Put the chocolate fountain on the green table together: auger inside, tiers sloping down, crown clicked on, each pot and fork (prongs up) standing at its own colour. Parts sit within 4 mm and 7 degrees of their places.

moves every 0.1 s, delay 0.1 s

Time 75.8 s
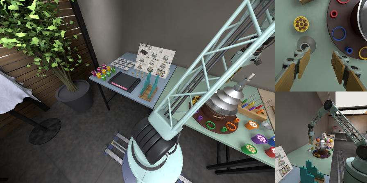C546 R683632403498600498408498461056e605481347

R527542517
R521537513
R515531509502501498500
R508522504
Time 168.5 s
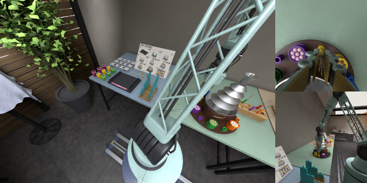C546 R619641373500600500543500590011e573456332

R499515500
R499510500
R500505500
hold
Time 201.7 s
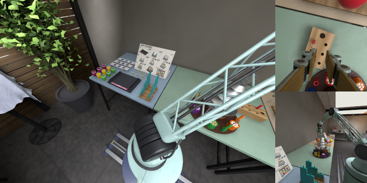C546 R731617349498600499457498410025e627488317

R508511508501496498500
hold
R500503500
hold
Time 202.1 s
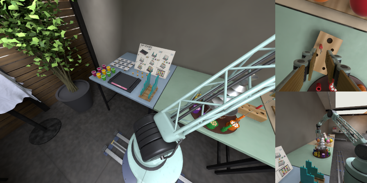C546 R735620353500600499463499407025e631492320

hold
R500506500
R500514500
R501526500
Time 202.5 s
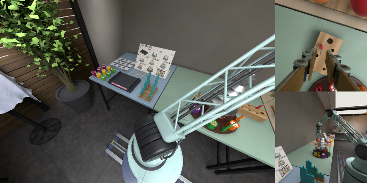C546 R735621353500600500463500407025e631492320

R501534500
R500539500
R500539501
R500534501
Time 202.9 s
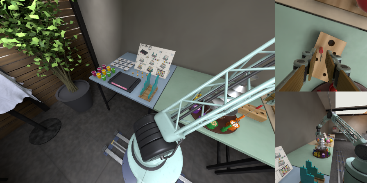C546 R735636353500600500463499407025e636499321

R499527500
R499519499
R500511500
R500504500
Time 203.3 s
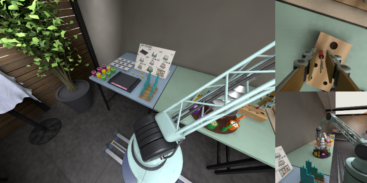C546 R735647353500600500463500407025e639502322

R500501500
hold
R500500500500500500475
hold
hold
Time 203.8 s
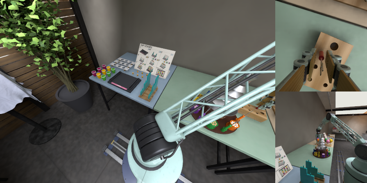C546 R735648353500600500463500407025e639502322

hold
hold
hold
hold
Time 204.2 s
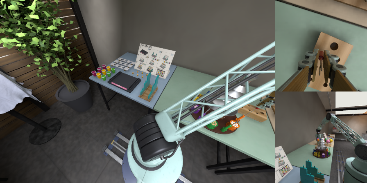C546 R735648353500600500463500407011e639502322

hold
R500493500
R500484500
R500475500
R499471500500499500500
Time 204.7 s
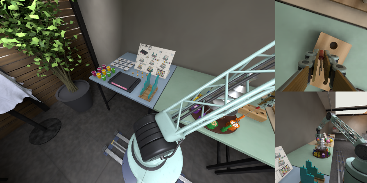C546 R735642353501600500463500407011e637499322

R495469502500495501500
R488469504500491501500
R474474508500488500500
R460480512500486500500
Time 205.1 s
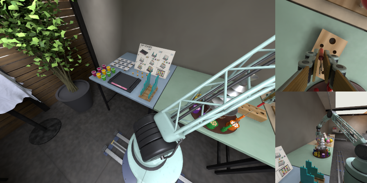C546 R732631354501600500471500404011e632494321

R451487515499486501500
R448494516499487502500
R448501516500488502500
R448504516500487502500
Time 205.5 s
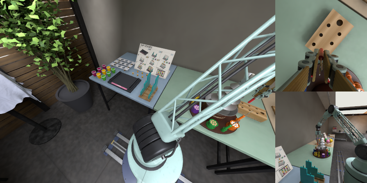C546 R709627361502600500492500400011e615479323

R450508515500488502500
R452511515500488502500
R461513511500490502500
R471515508500491502500
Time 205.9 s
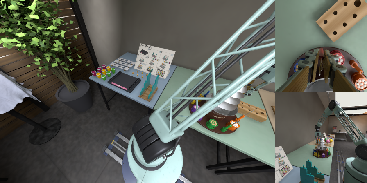C546 R691630367502600500508500400011e607473326

R485514504500493502500
R493511502
R499506501500498501500
hold
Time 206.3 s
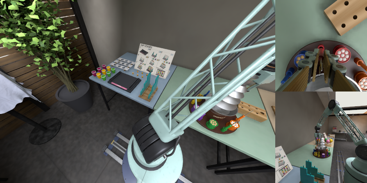C546 R685635368501600500516500401011e605473328

hold
hold
R500505500
R500509500
R500512500
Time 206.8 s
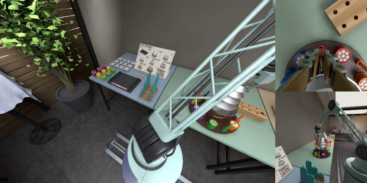C546 R685636368501600500517500401011e606474329

R500511500
R500515500
R500518500
R500516500
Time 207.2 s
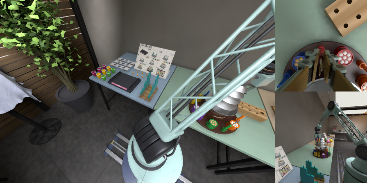C546 R685642368500600500517499401011e609477330

R500510500
R500505500
hold
hold
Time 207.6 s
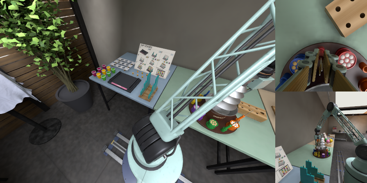C546 R685646368500600500517500401011e610478331

R500500500500500500525
hold
hold
hold
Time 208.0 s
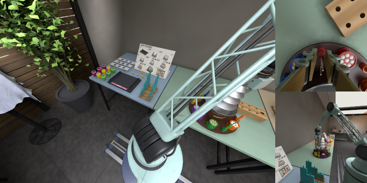C546 R685646368501600500517500401028e611478331

hold
hold
hold
hold
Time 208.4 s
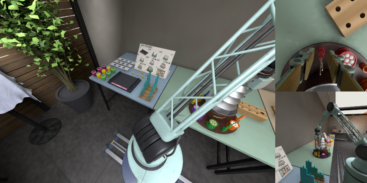C546 R685646368501600500517500401036e611478331

hold
R500493500
R500483500
R502468500
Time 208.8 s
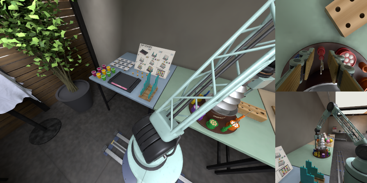C546 R685643368501600500517500401036e609476330

R506458500500500500540
R512451499500500501540
R519450497500500501540
R524452493500500501540
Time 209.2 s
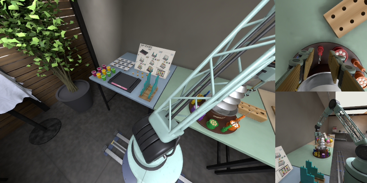C546 R690624368501600500517500401052e603470325

R525454488500500500540
R526458485500501500540
R525460484500500500540
R522468485500500500540
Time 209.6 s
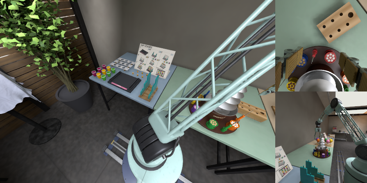C546 R699607363500600500516500401102e602469321

R517475487499500500540
R512483491499500500540
R508490495499500500538
hold
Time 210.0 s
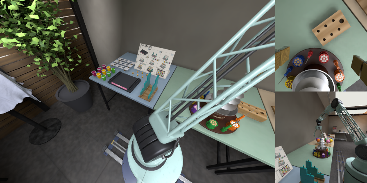C546 R705597358500600500517500401160e603468318

R501500500
hold
hold
hold
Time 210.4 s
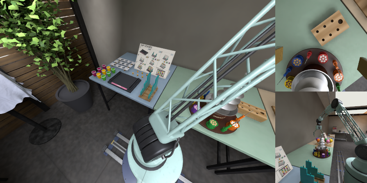C546 R706597358500600500517500401176e604469318

hold
hold
hold
hold
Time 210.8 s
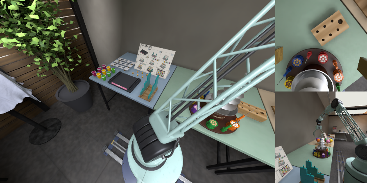C546 R706597358500600500517500401176e604469318

hold
hold
hold
hold
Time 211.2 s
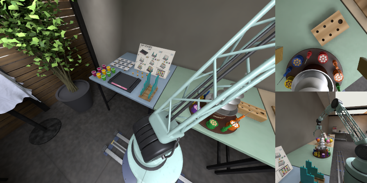C546 R706597358500600500517500401176e604469318

done
